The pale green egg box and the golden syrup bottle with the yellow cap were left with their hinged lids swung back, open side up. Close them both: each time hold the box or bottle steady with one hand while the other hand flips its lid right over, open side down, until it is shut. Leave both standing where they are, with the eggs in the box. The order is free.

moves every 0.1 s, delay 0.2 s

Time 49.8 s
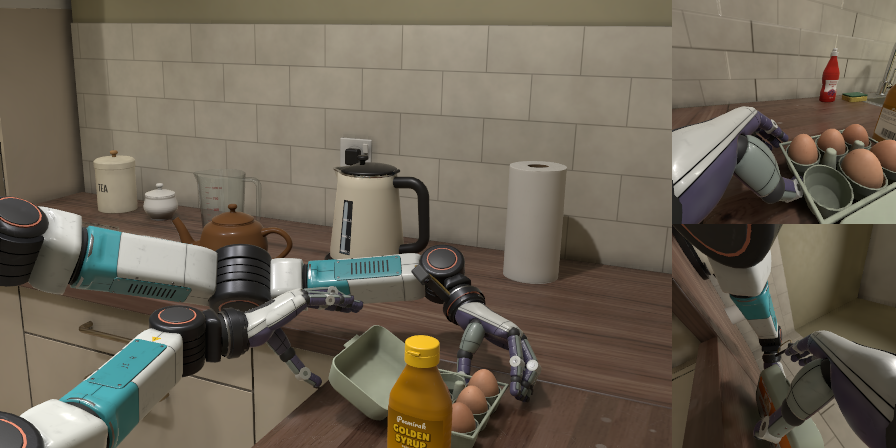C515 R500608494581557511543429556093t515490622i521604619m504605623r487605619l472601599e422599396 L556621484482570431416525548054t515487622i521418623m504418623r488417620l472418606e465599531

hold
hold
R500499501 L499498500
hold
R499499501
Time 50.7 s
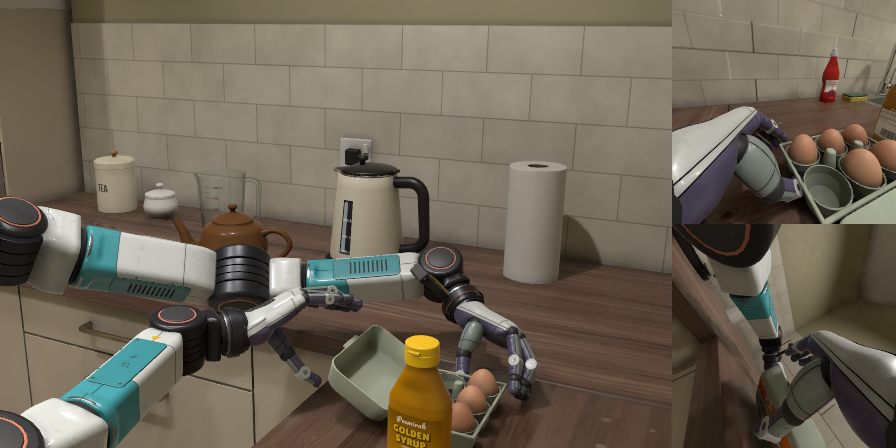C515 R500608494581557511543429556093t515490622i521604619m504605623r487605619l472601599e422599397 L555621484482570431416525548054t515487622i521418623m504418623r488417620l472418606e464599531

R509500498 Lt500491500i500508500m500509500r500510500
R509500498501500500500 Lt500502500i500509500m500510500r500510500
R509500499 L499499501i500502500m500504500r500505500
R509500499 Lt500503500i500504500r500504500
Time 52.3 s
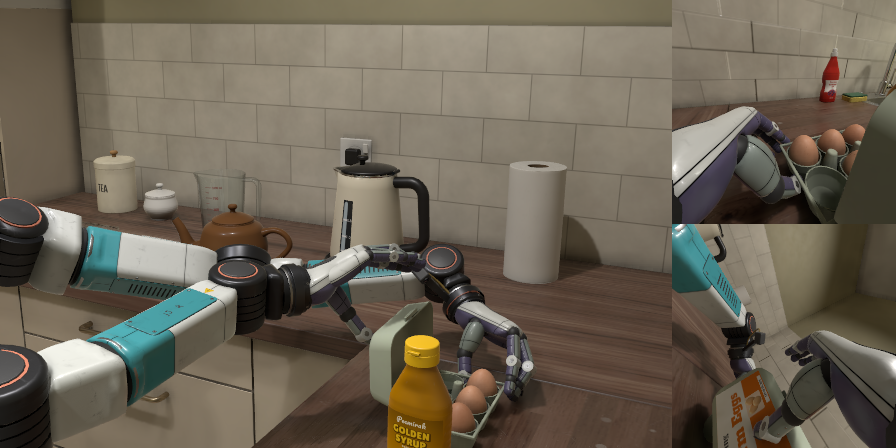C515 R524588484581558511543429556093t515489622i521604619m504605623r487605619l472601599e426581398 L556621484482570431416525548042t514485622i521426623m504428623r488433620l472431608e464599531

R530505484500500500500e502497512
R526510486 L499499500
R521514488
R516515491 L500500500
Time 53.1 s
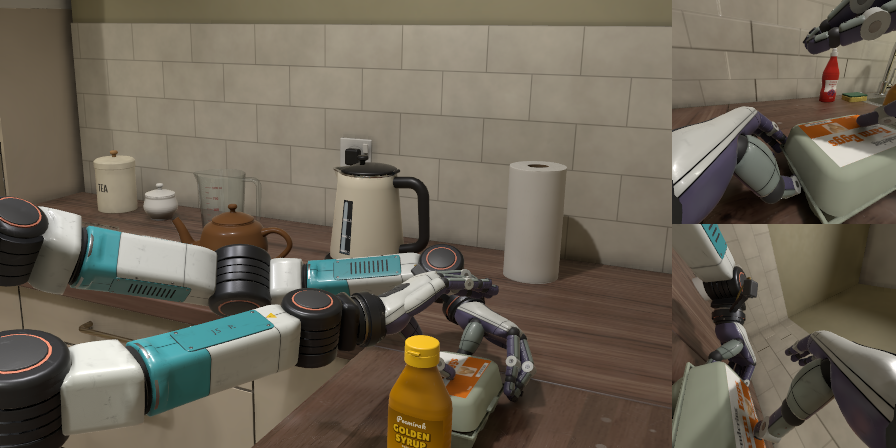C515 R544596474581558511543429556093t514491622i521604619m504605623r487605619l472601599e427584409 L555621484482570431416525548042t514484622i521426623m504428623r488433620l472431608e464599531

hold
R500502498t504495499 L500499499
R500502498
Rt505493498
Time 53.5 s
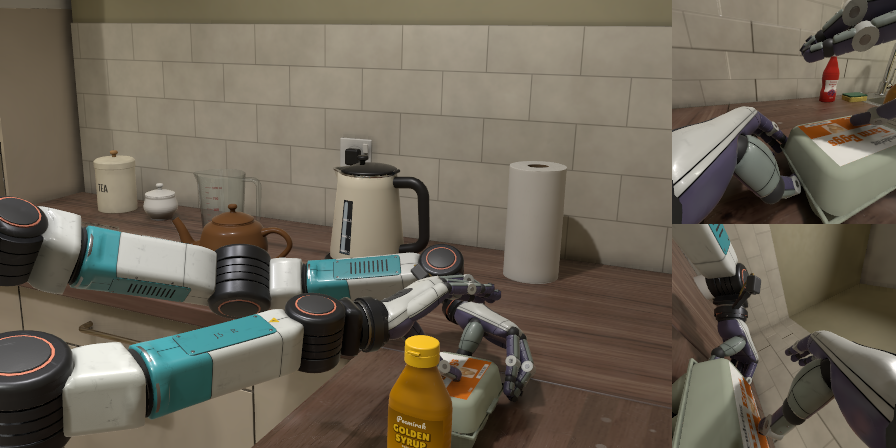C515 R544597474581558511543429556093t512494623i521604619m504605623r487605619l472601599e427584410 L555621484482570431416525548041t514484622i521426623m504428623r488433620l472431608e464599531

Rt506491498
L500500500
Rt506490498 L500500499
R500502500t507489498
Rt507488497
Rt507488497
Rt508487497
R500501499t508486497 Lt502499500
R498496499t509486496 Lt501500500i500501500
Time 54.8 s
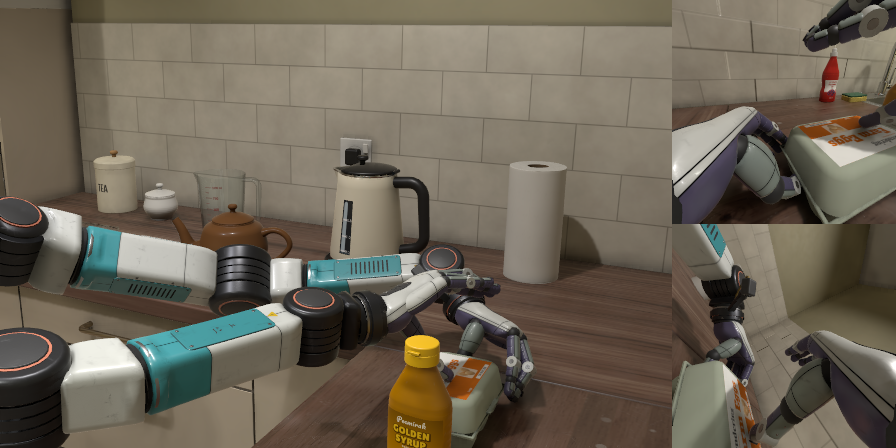C515 R543594474581558511543429556093t520482620i521604619m504605623r487605619l472601599e428583408 L556621484482570431416525548042t514484622i521426623m504428623r488433620l472431608e465599531

R494474499t494509503 L507494512500496500500t500503500i500497500m500496500r500496500l500496500
R495475499t495509502 L507485517500496500500t500506500i500493499m500491500r500491500l500491499
R495476500t497505501 L505474519500496499500t500509500i500489499m500488500r500487500l500487498
R496478499e498478496 L503465515500497500500t501510500i500488499m500488500r500485500l501488497
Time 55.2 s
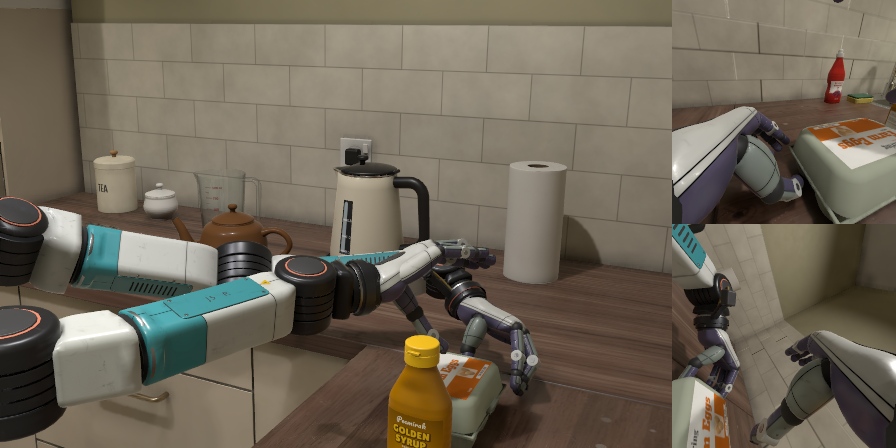C515 R540582474581558511543429556093t516488622i521604619m504605623r487605619l472601599e427573404 L558617489485570431414525544051t514488622i521422623m504423623r488427620l472425608e465596531

R497481497 L501459509t501511500i500489499m500489500r500484500l500487496
R497482497 L497456503t501511500i500490498m500489500r500486500l500489496
R497483498 L493455498t500511500i500490498m500489500r500490500l499490496e499484510
R496484499 L491457496t500508500i500490498m500489500r500490500l499491495e497487511
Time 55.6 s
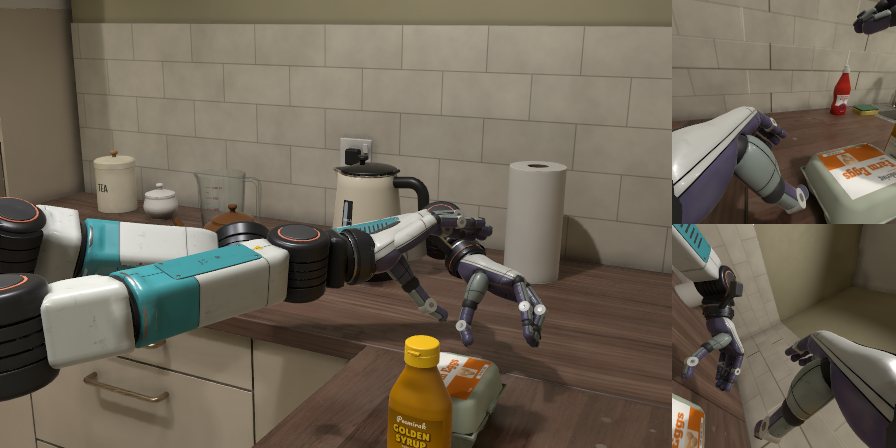C515 R539573473581558511543429556093t515490622i521604619m504605623r487605619l472601599e427564402 L559600493487570430413525542079t515502622i521407622m504408623r488408620l472409603e466589534

R496485499 L490460494t500505500i500492498m500491500l500492496e498489509
R496487500 L491465495r500495500
R496487500 L493471498r500497500l500498499
R497492500 L496484500r500497499
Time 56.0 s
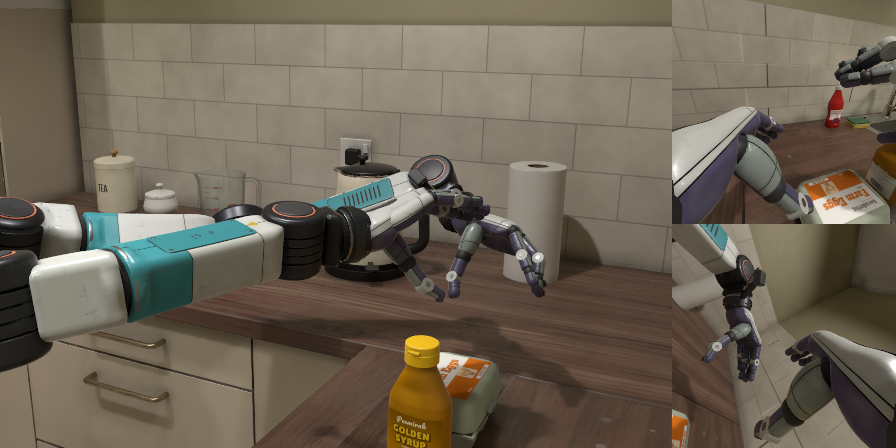C515 R538567472581558511543429556093t515490622i521604619m504605623r487605619l472601599e426559401 L555583491487570430413525542093t515510622i521397619m504396623r488397620l472399599e465584538

hold
L500500500
hold
hold
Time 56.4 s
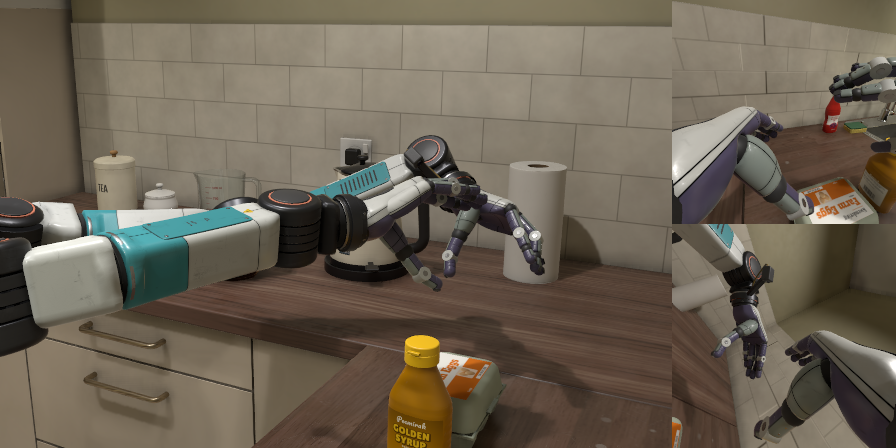C515 R537565472581558511543429556093t515490622i521604619m504605623r487605619l472601599e425557401 L554579491487570430413525542093t515510622i521396619m504395623r487395619l472398598e465582539

hold
hold
hold
hold
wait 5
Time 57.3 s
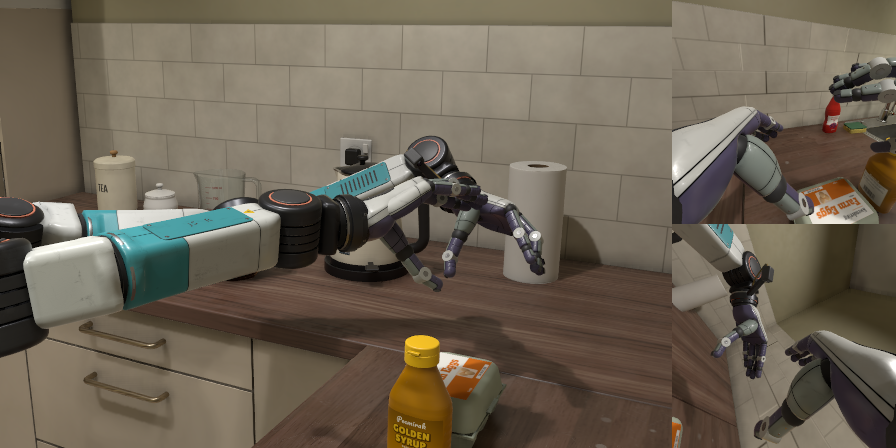C515 R537565472581558511543429556093t515490622i521604619m504605623r487605619l472601599e425557401 L554579491487570430413525542093t515510622i521396619m504395623r487395619l472398598e465582539

hold
L499499500
L500500501
hold
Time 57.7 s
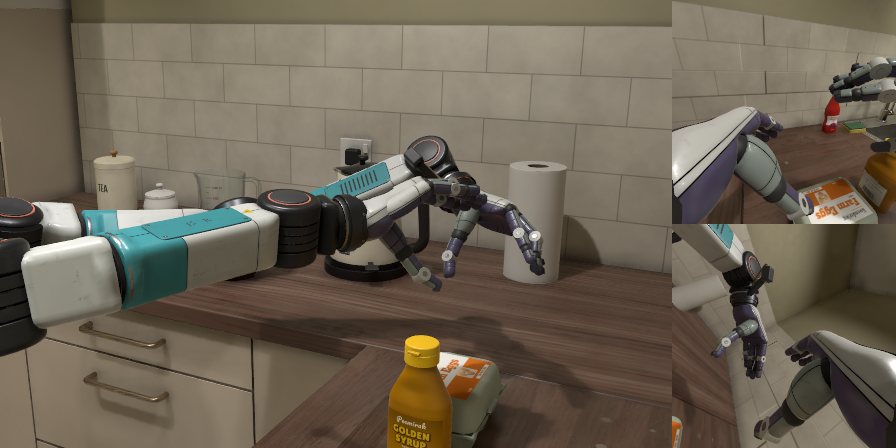C515 R537565472581558511543429556093t515490622i521604619m504605623r487605619l472601599e425557401 L554579490487570430413525542093t515510622i521396619m504395623r487395619l472398598e465582539

hold
hold
hold
L499499499
hold
hold
hold
hold
hold
hold
hold
hold
hold
hold
hold
hold
hold
R499499500
hold
R500500499 L500499500
R500500498 L501500498
hold
hold
R500499500
hold
R499499502 L499499501
hold
hold
R499500500
hold
hold
hold
hold
hold
hold
hold
hold
hold
R500499500 L500499500
hold
R499499501
hold
hold
L499500500
hold
hold
hold
hold
hold
hold
hold
hold
hold
hold
hold
hold
hold
hold
R499499500 L499498500
hold
R500500498 L500500498
L500500498
hold
R500499500
hold
hold
L499499501
hold
hold
hold
hold
hold
hold
hold
hold
hold
hold
hold
L500500500
L500500501
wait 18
R499500499 L500499499
R500500498 L500500497
R500499498
hold
L500499501
hold
L499499501
hold
hold
hold
hold
hold
hold
hold
hold
hold
hold
hold
hold
L499499500
R500500501 L500500501
hold
hold
hold
hold
hold
L499499499
done
